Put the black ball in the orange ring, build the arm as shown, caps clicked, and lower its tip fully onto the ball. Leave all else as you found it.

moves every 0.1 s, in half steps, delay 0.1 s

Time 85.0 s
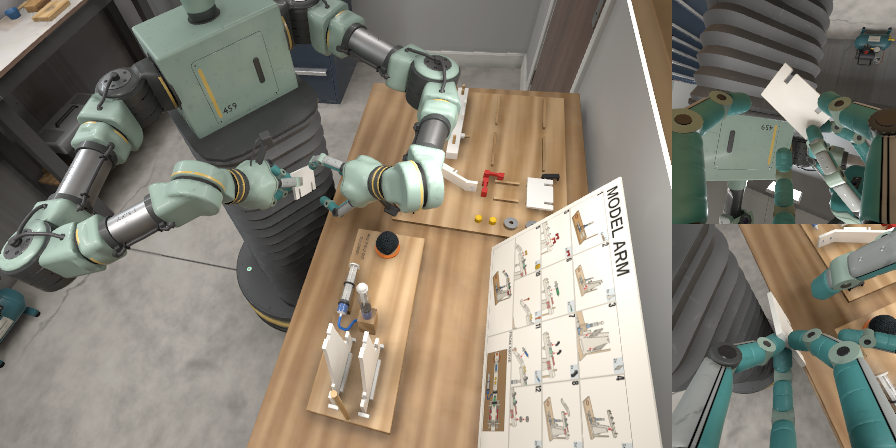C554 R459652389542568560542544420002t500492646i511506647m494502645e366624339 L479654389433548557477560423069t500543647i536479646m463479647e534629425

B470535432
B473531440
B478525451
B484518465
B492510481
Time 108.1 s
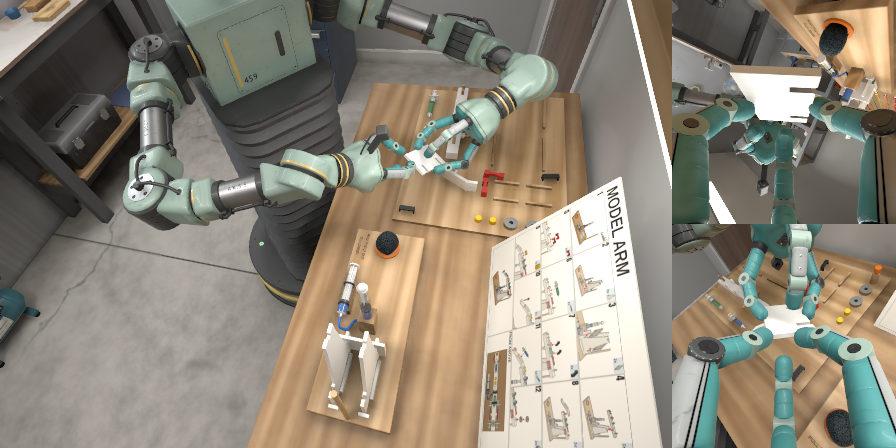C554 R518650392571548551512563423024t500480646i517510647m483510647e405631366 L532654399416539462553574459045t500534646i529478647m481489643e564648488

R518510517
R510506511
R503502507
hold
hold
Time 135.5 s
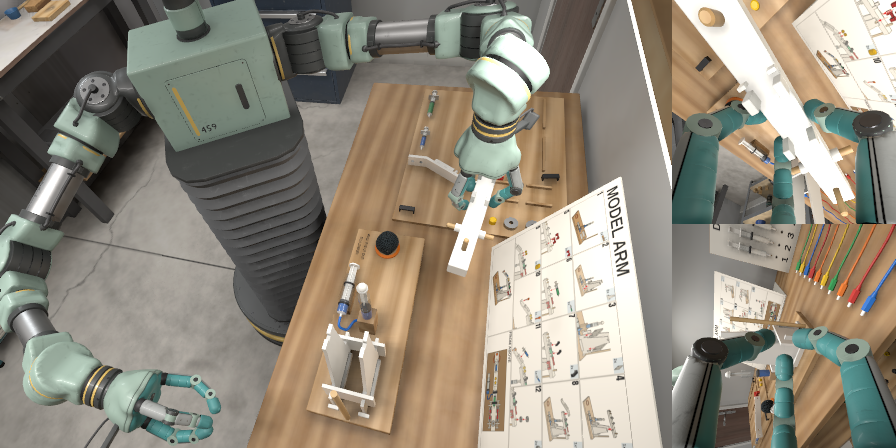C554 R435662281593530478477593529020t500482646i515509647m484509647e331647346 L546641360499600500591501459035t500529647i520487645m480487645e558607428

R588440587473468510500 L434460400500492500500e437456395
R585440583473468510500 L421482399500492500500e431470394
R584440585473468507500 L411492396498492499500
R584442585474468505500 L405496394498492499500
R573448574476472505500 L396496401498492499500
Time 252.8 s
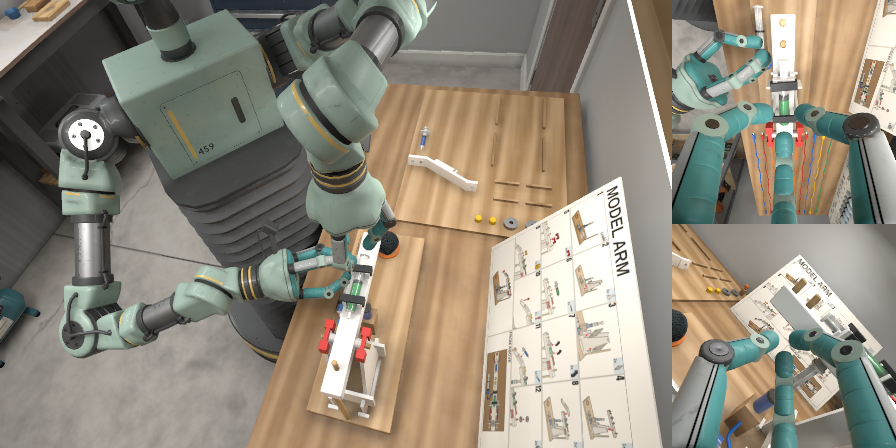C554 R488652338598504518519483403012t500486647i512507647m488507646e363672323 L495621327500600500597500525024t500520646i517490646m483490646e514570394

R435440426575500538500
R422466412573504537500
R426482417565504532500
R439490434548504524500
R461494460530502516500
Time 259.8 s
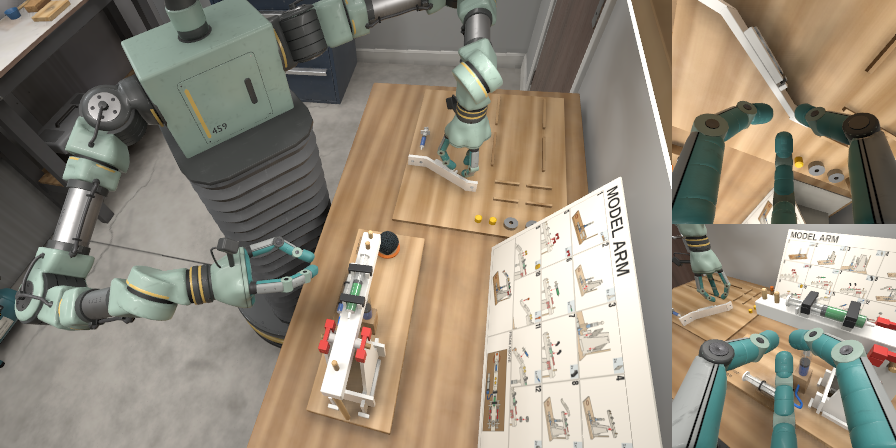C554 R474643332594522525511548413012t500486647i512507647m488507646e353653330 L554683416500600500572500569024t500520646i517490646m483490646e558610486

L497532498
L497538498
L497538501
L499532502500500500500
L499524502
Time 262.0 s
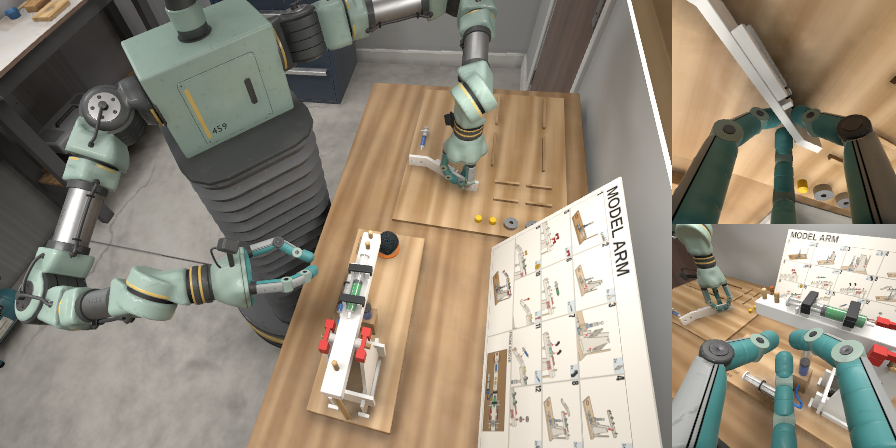C554 R474643332594522525511548413012t500486647i512507647m488507646e353653330 L554694416500600500572500569010t500517647i507495648m488493646e559613483

Lt500486493i485510488m515509491
Lt500485492i484511487m515509490
Lt500486493i486511489m513508492
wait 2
L497494501
L497488501
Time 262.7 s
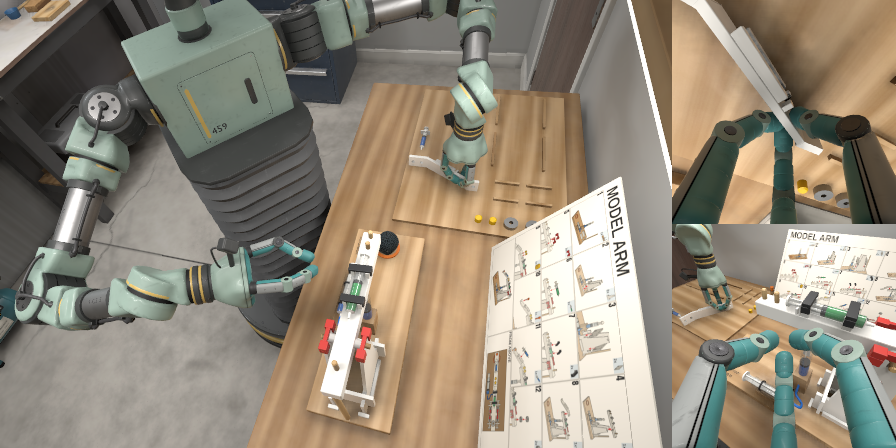C554 R474643332594522525511548413012t500486647i512507647m488507646e353653330 L554694416500600500572500569003t500514646i504495645m493495644e559613483

L497476501
L499462502
L499448502
L497440501
L497446501
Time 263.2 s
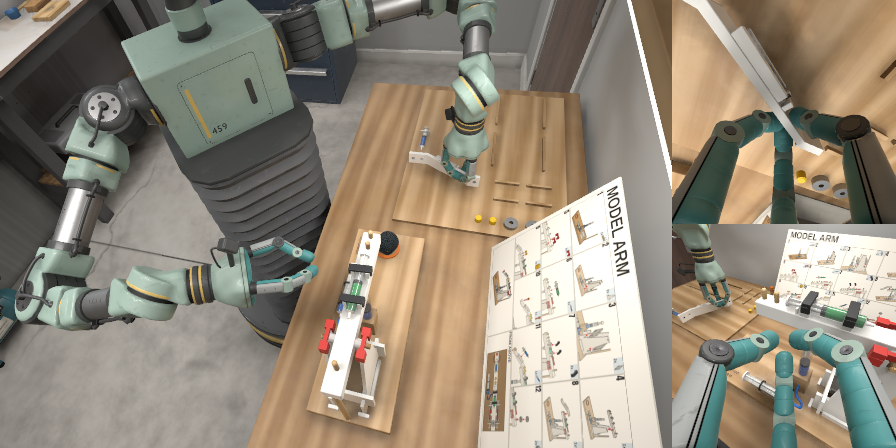C554 R474643332594522525511548413012t500486647i512507647m488507646e353653330 L554689416500600500572500569003t500514646i504495645m493495644e558612484

L497460501
hold
hold
hold
hold
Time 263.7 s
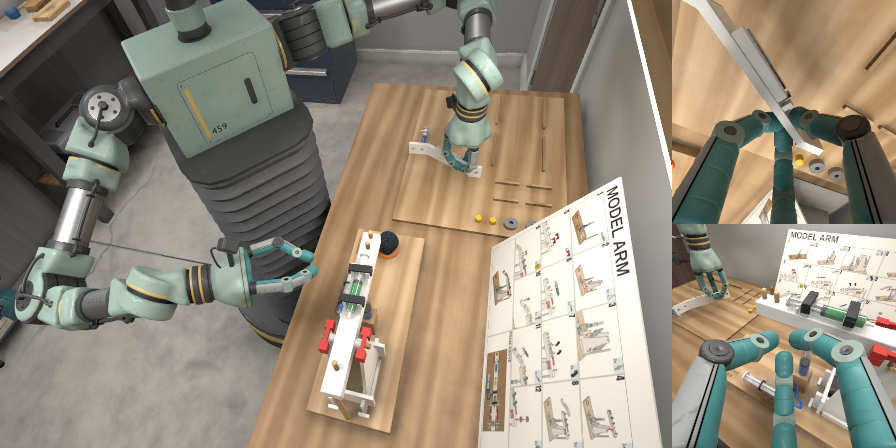C554 R474643332594522525511548413012t500486647i512507647m488507646e353653330 L554681416500600500572500569003t500514646i504495645m493495644e558610485

B497503500
B488512500
Li487511490 B479521500
L501496514 B475525500
B479521500
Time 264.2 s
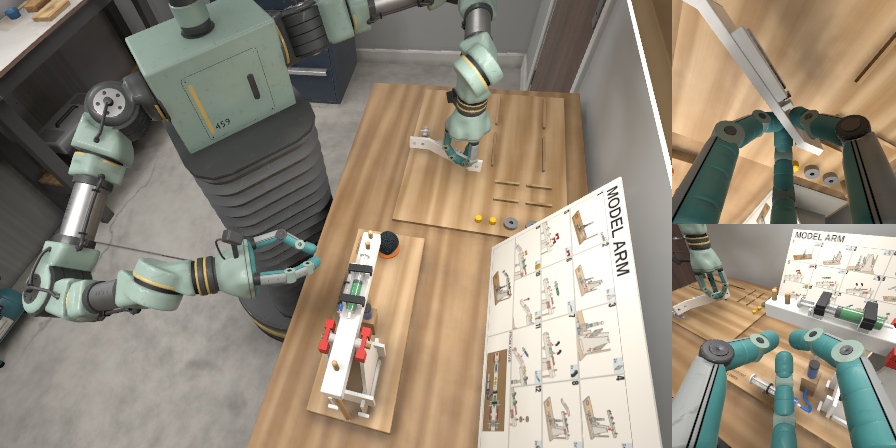C554 R476643341594522525512548413012t500486647i512507647m488507646e355653340 L556681425500600500572500569003t500514646i505495645m493495644e560610496

B489511500
hold
hold
L494496487
hold
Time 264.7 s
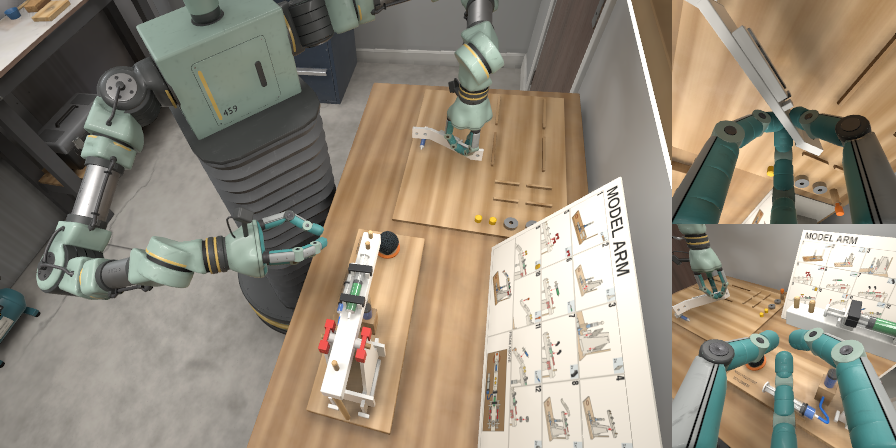C554 R477644343594522524511549414012t500486647i512507647m488507646e356653344 L557681427500600501573499569003t500514646i505495645m493495644e561610498

hold
hold
hold
hold
hold
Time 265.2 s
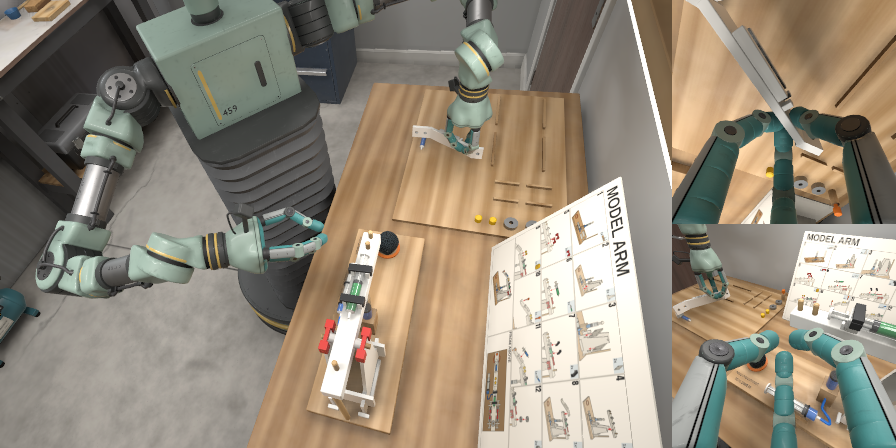C554 R478643346594522525511548413012t500486647i512507647m488507646e356653343 L558681430500600500572500569003t500514646i505495645m493495644e561610499

hold
hold
Lt500486493i488511491
Rt500491500i507505500m493504500 L494494499501496503500
Rt500483500i514509500m485508500 L487490490504492509500
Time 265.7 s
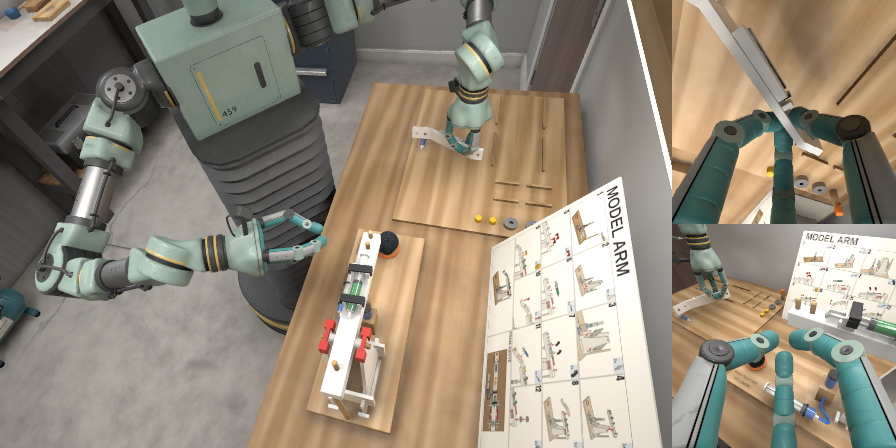C554 R477643346594522525511548413012t500486647i513507647m488507646e356653343 L557681429500600500572500569004t500514646i505495646m493495644e561610499

Rt500480500i517510500m483510500 L476482478507482520500
L459472466512470530500
R497490501496502502500 L448464458516460540500
R498476503488504504500t500498500 L440458452522454546500i485510489
R498452503475510511500 L438456451525454548500
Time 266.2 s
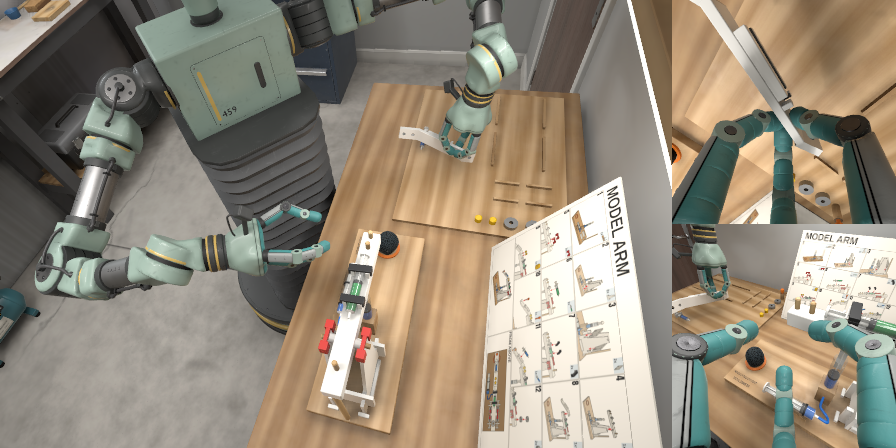C554 R477642345594524523510546412053t500465647i530517647m470517646e356651343 L549676422477597506554508584003t500514646i505495646m493495644e562608489

R499424506460514516500 L436456450528454547500
R502408513446518524500 L437458449532456545500
R505404524439520529500 L437460449536458545500
R514418543436520534500 L437460449539460544500
R526442566434518537500 L438460451542462543500
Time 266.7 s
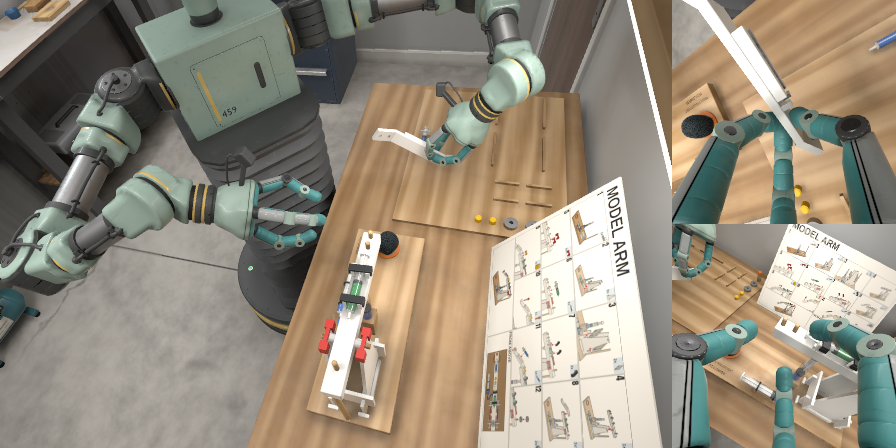C554 R478627347591542503496516401054t500465647i530517647m470518646e359633337 L536667412445583514525500597003t500514646i505495646m493495644e563608475

R539464591435516543500 L438460451544464543500
R547480609434514549500 L436460450547468542500e485518419
R549488618436512553500 L436460450550470541500e483520420
R548492619438510556500 L436460450551474540500e480524420
R545500613445510558500 L435462452553476541500e479530427
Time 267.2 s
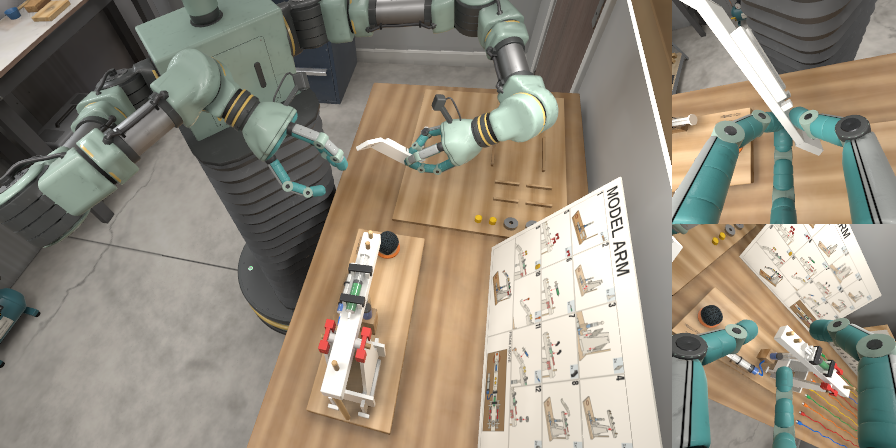C554 R487622367572562468490465407054t500465647i530517647m470518646e389597337 L522658401419554521505470595003t500514646i505495646m493495644e560611459

R542508609448508560500 L435462452552480538500
R538524600454506561500 L443468459548484533500
R535540590459504562500 L454474468536488526500
R527546572467504555500 L470482480523492516500
R519540553475502541500 L483488490511496509500
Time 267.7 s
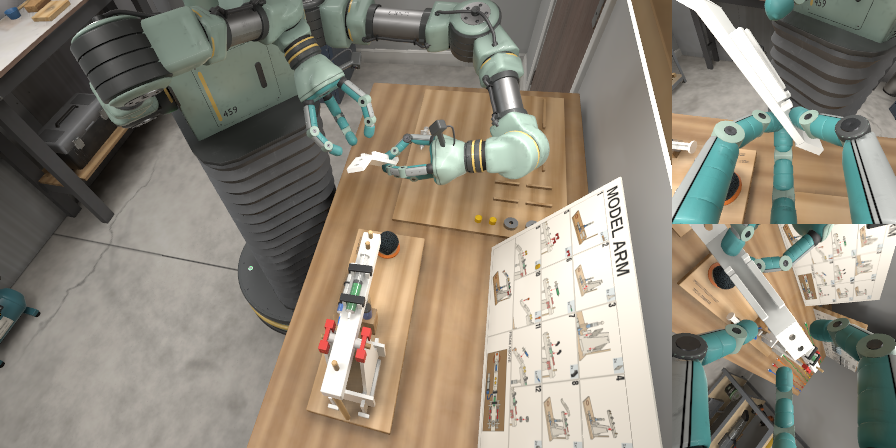C554 R495627388539570441509433427054t500465647i530517647m470518646e427567367 L511651392406524523505441580003t500514646i505495646m493495644e557617446

R511526532485502526500
R502512515
Li486512489
L495498501
hold
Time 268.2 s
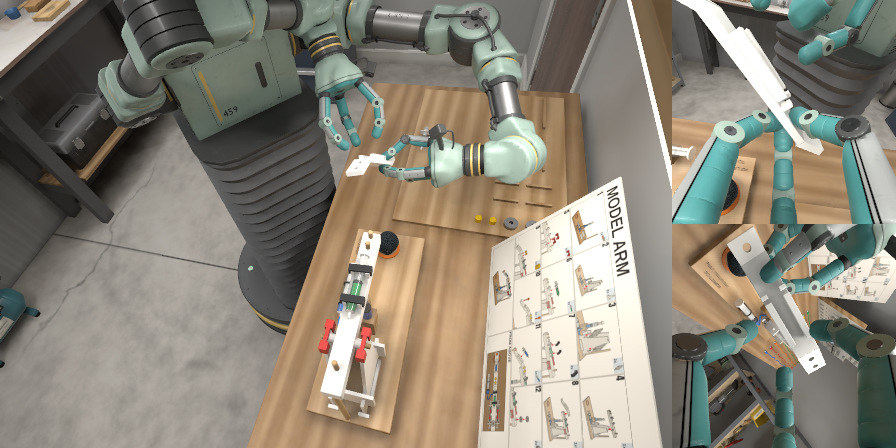C554 R497632393527570433519428433054t500465647i530517647m470518646e439565382 L509650391405521523505438578003t500514646i505495646m493495644e556618445

hold
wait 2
L495498504
hold
hold
R495498501
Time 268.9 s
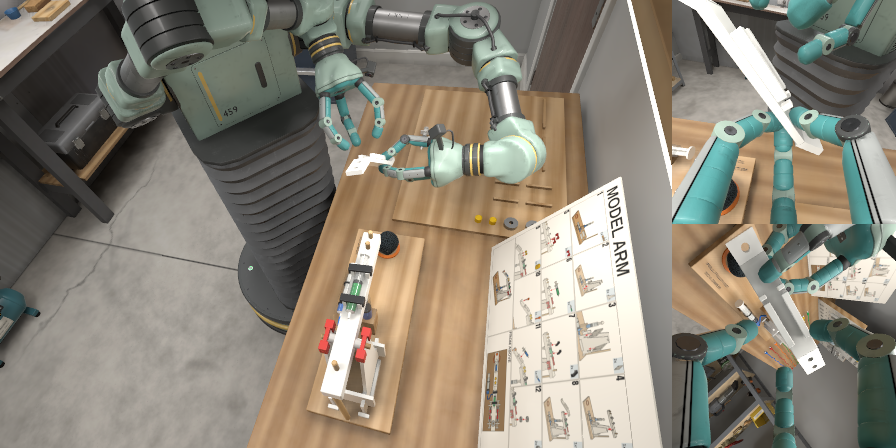C554 R497632393527570434519429433054t500465647i530517647m470518646e439565382 L509651391405521523505438578003t500514646i505495646m493495644e556618445

hold
hold
R500502500497502501500
R504510498493504500500
R511522490490506501500
R514532480488506500500
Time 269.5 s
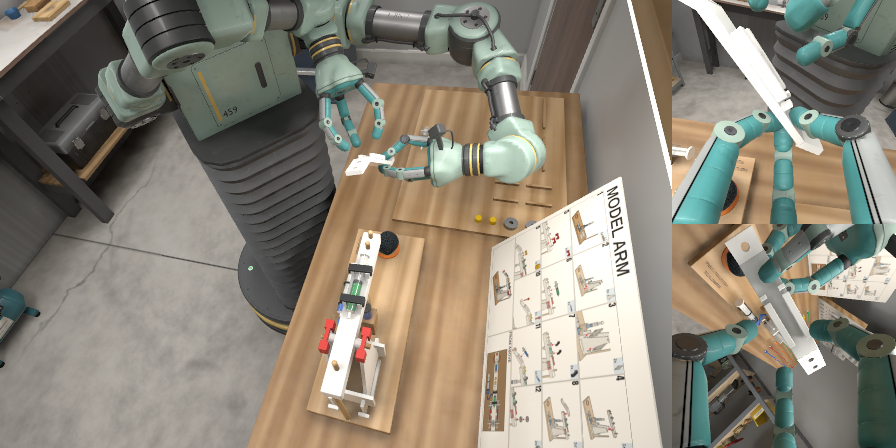C554 R497633393526569432519428434054t500465647i530517647m470518646e440565383 L509651391405521523505438578003t500514646i505495646m493495644e556618445

R514532473e522532494
R509528473
R503518479
R501510487
L495496501
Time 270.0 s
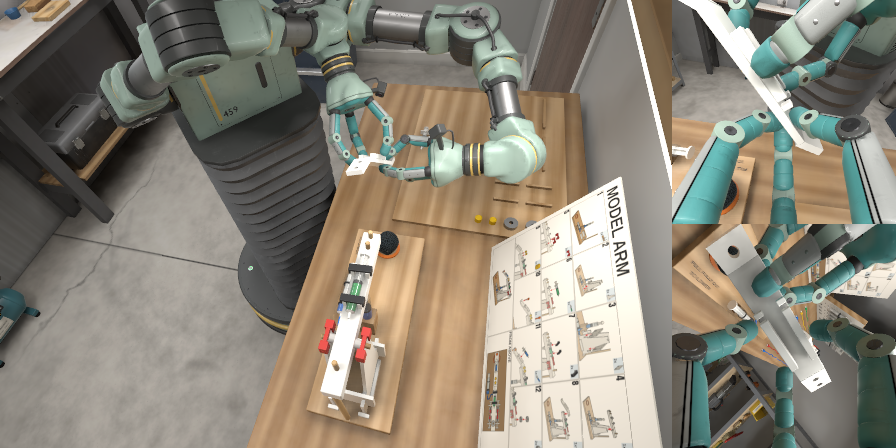C554 R500639387524565428517424437054t500465647i530517647m470518646e443570383 L510651391405521523505438578003t500514646i505495646m493495644e556618445

hold
hold
Rt500509500i492496500m507496500
R496498500t500512500i489494500m510494500
Rt500512500i489494500m510494500
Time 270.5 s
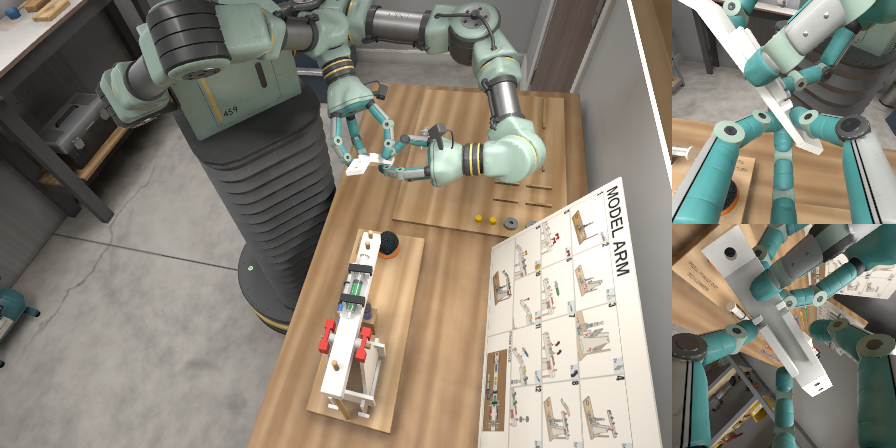C554 R501640387525565428517424437047t500469647i527516647m473516646e443570383 L509651391405521523505438579003t500514646i505495646m493495644e556618445

Rt500506499i500500499
Rt500508499m498502500
Rt500504498i494496497m502499499
Rt500507498i488493497m506497498
Rt500509496i484490495m511494496
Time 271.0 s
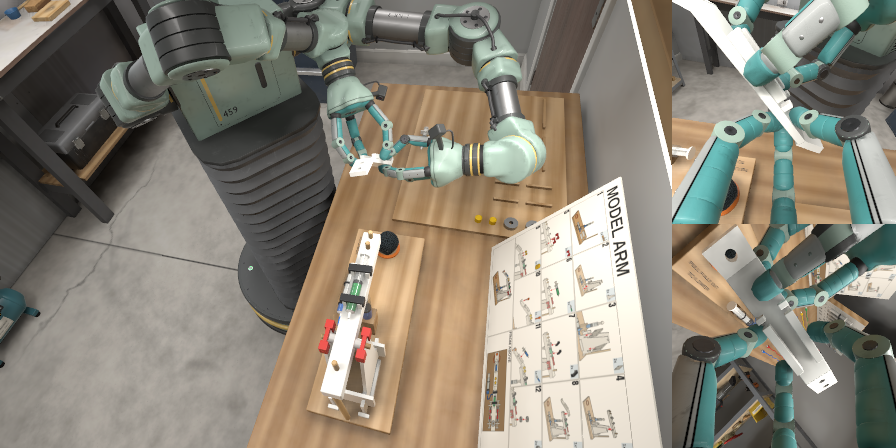C554 R501640387525565428517424437040t500474648i527516647m477513647e443570383 L509650391405521523505438578003t500514646i505495646m493495644e556618445

Rt500512495i483490494m512494495
Rt500511496
hold
hold
Lt500493497i493507495m506504496
Lt500501500i499500500m501500500
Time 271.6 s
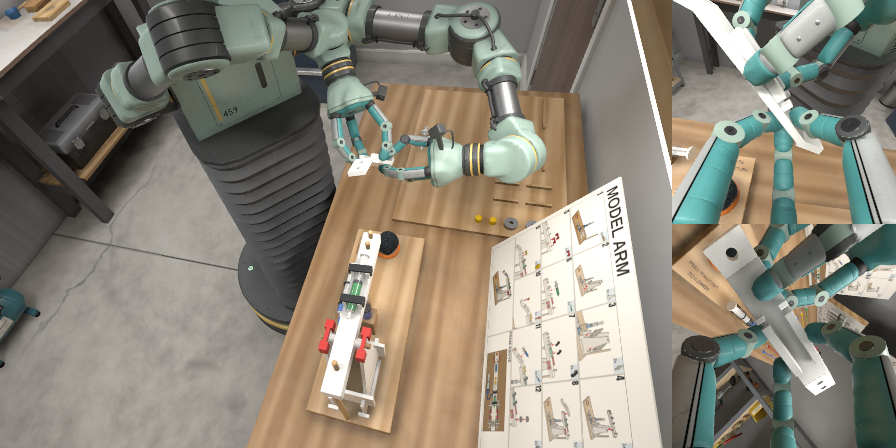C554 R501640387525565428517424437034t500475647i525515647m481508645e443570383 L509650391405521523505438578003t500514646i505495646m493495644e556618445

Lt500501500i501499500m499499500
Lt500502500i502499500m498499500
Lt500503500i503498500m497498500
Lt500505500i509496500m495498501
Lt500505500i511495500m494497501
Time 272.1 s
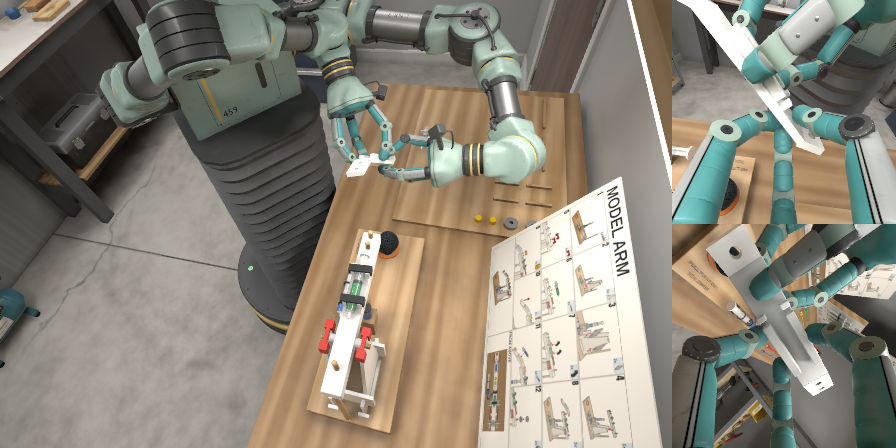C554 R501640387525565428517424437033t500477647i525516647m481508645e443570383 L509651391405521523505438578012t500519646i509493646m490493645e556618445

Rt500507497i486490495m507499498 Lt500502500i509497500m494497501
Rt500506498i488491496m506500499 Lt500499500m495498501
Li502500501m497499501
Lt500499500
Rm507500498
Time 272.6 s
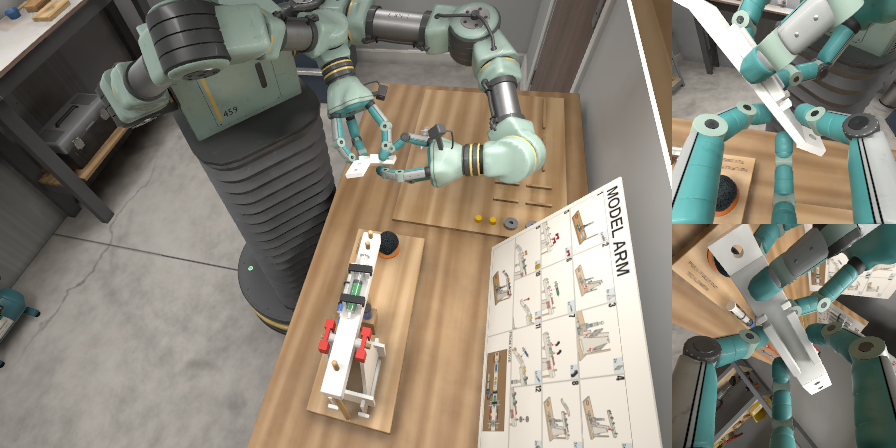C554 R501640387525565428517424437033t500476647i525516648m481508646e443570383 L509651391405521523505438578024t500520646i518490647m483490646e556618445

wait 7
Rt500506498m507501497 L495496501
hold
hold
hold
L500496500
L505496499
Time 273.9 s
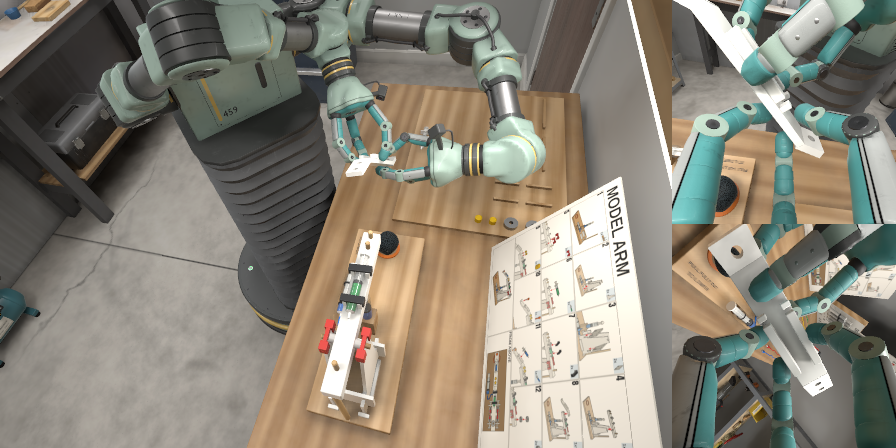C554 R501640387525565428517424437033t500476647i525516648m481508645e443570383 L509650391405521523505438578024t500520646i518490647m483490646e556618445

L516492496
L530490492
L541486490
L548486489
L541486490
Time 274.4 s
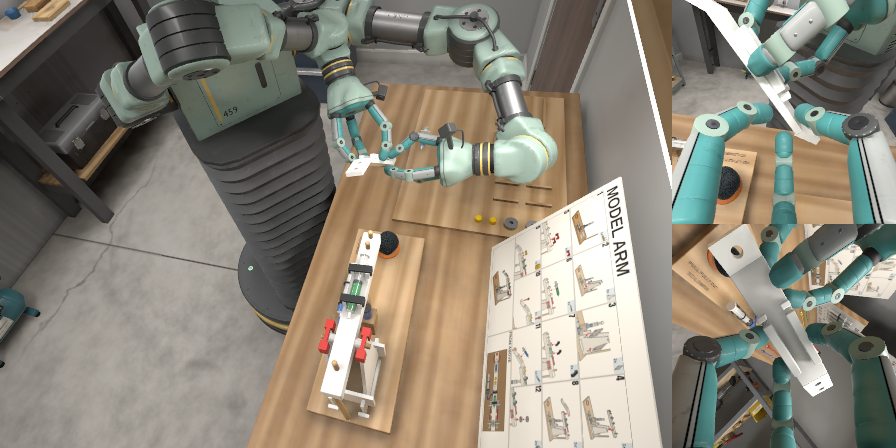C554 R501640387525565428517424437033t500476647i525516648m481508645e443570383 L515649390405521523505438579024t500520646i518490647m483490646e555618443

L527490493
L509492496
hold
hold
hold
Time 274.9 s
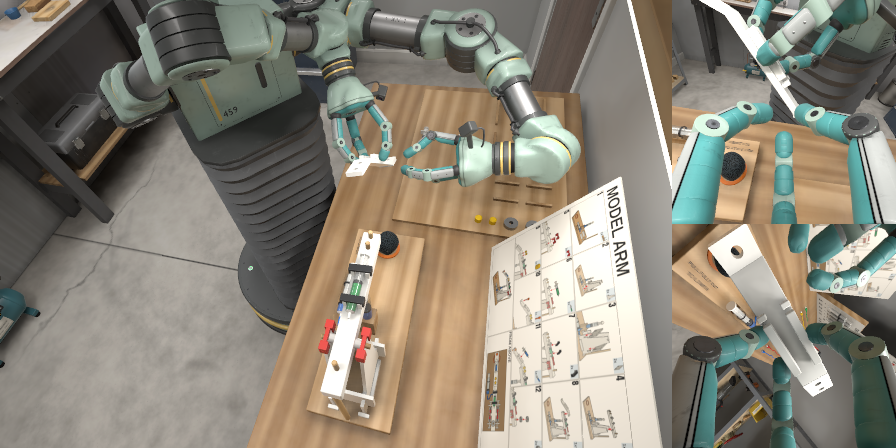C554 R501640387525565428517424437033t500476647i525516648m481508645e443570383 L521648388405521523505438579024t500520646i518490647m483490646e553618439

hold
hold
Rm507502498 L495498504
L494498506
hold
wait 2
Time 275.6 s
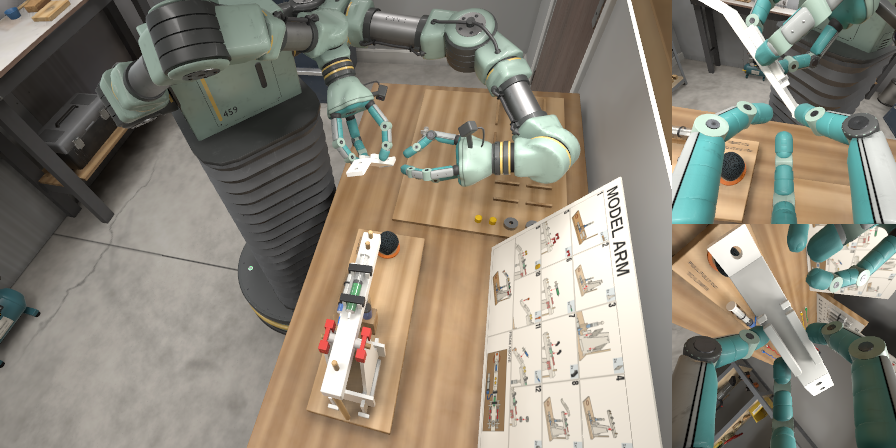C554 R501640387525565428517424437033t500477647i525516648m481509645e443570383 L521648388405521523505438578024t500520646i518490647m483490646e553618439

R497494486506500501500m505499498 L501486498492500498500
R499492467515500506500 L509472493481498496500
R499488432530500513500 L525448482461496491500
R501488405540500519500 L539428474443494487500
R500492391546500520500 L551412470429496483500
R501500393544498519500 L553406469426498479500
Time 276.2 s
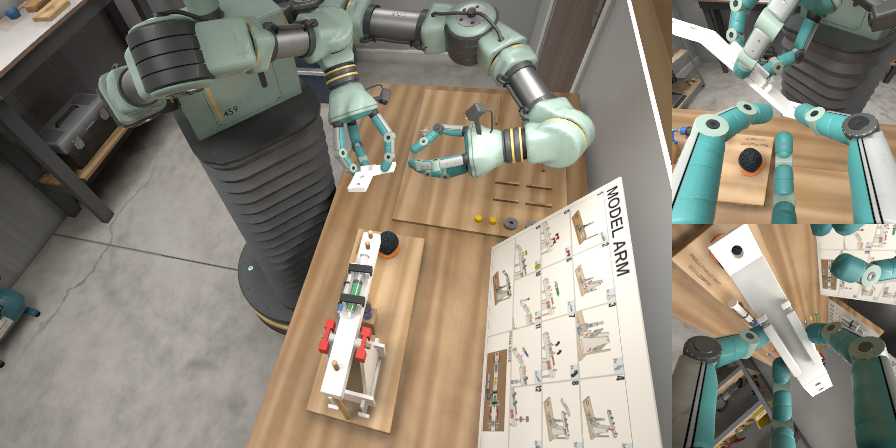C554 R501639378519576438522435427033t500477647i525516648m481508645e437572372 L526641385406529516501454589024t500520646i518490647m483490646e554613440

R500510418534498513500 L552408468426502477500
R498518448523498509500i488491495m506501498 L546412462425504474500
R497520477 L530430446425506469500
R498516492e504526486 L515448428425508465500
L493470414428512461500
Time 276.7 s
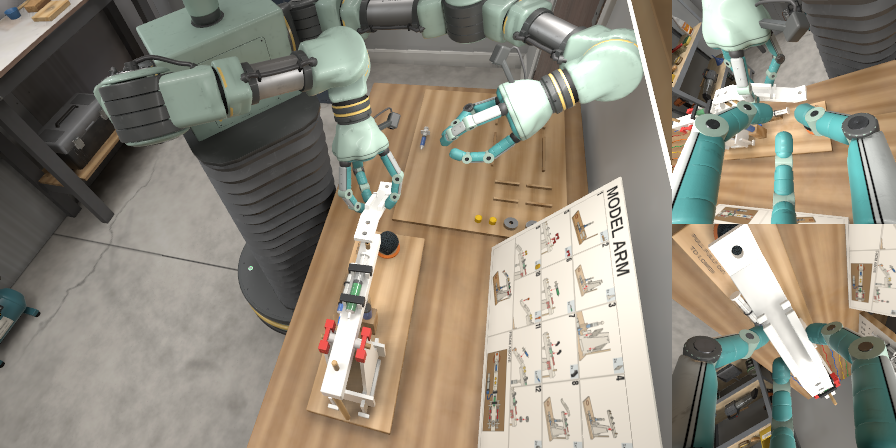C554 R501642362511590458528457414033t500477647i525516648m481508645e430579361 L538624376413549495499509600024t500520646i518490647m483490646e551601439

L473484409430514461500
L448494420436514459500
R496498502 L428496436438514459500
L411494454441516455500
L399492463443518455500
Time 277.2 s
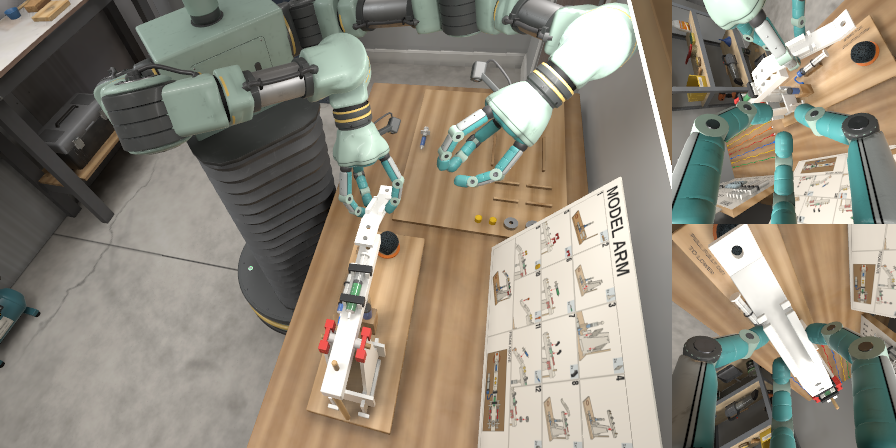C554 R501644361511590459528457414033t500477647i525516648m481508645e430581360 L533621357429565475519553582024t500520646i518490647m483490646e549597437

L409492473454514461500
R496498500 L430494481468510472500
L458498492483506485500
hold
hold
